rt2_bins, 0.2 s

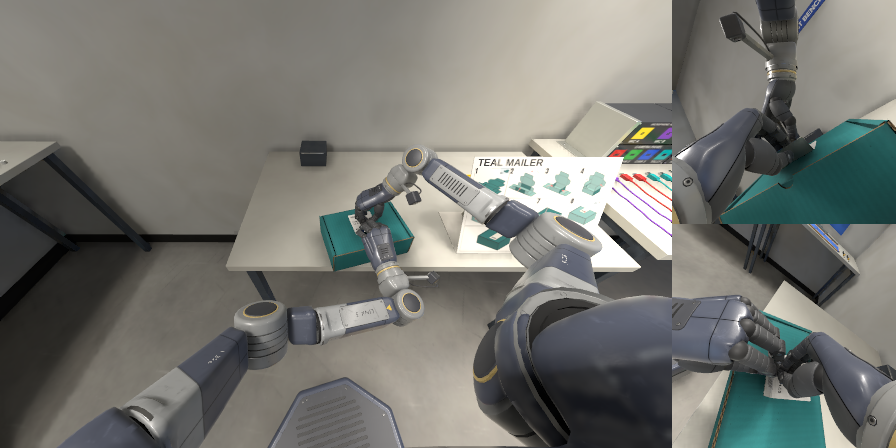R 525 -231 878, -8 -1 -100, 29 95 -3, 0, tips 13 47 121, 21 50 125, 4 50 125, -13 51 122, -28 53 110. L 495 -229 888, 87 1 -50, -50 -1 -87, 0, tips 15 -40 124, 21 -52 125, 4 -53 124, -12 -51 122, -28 -51 109. Base. Camera 110 -22 1391, 65 -17 -75, -25 -97 0

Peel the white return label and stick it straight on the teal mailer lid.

0 128 128 128 128 128 128 255 126 115 135 130 136 132 127 132 130 128 128 128 128 128 128 128 128 128 128 128 128 255 128 128 128 128 128 128 128 128 128 128 128 128 128 128 128 128 128 128
